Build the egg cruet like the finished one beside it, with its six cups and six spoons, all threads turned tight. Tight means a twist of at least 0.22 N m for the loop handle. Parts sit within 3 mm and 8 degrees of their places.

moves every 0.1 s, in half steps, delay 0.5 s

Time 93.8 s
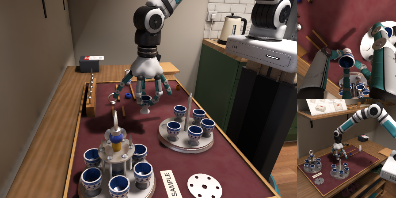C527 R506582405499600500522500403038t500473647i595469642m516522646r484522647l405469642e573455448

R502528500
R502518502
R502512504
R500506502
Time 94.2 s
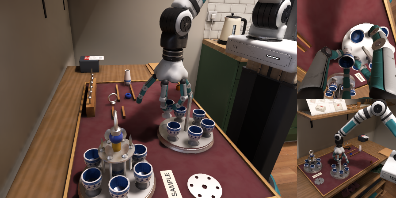C527 R519586399500600501522501403038t500473647i591470644m516522646r484522647l410471645e578453444

hold
hold
R502498504
hold
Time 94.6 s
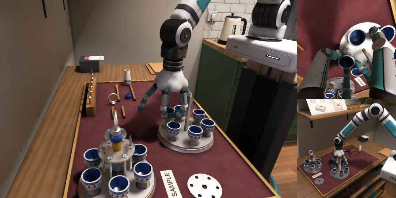C527 R519591399500600501522501403038t500473647i589471645m516522646r484522647l410471645e576456442

R500502502500500502500
R500506500500500504500
R502512502
R500514502
R500510502
hold
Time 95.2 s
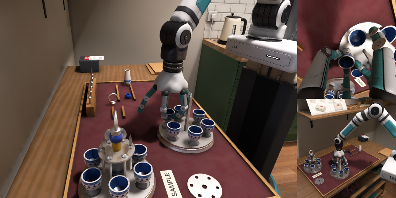C527 R519592399499600501522501403038t500473647i589471645m516522646r484522647l410471645e576456442

hold
Rt500505498m498497499r503495498
Rt500502499m499499499r501498499
R502502502t500499500m500501500r500501500
